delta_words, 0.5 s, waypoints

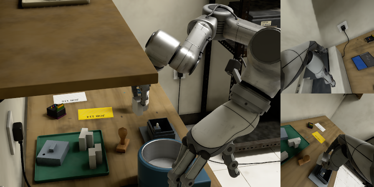R -4 600 1112, -2 100 0, -40 -1 92, 20, tips 14 24 134, 16 74 135, 7 47 76, -10 44 68. L 109 456 549, 0 100 0, 87 0 49, 104, tips 9 10 133, 25 -112 135, 6 -113 135, -11 -113 131. Base. Camera 773, 0 47 88, 100 0 0

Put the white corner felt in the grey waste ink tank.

R right 52 down 38 away 40 cw 20 tipright 1 close 3t500503499i500498500m500500500r500500501 L near 1 tipaway 0 B500500500
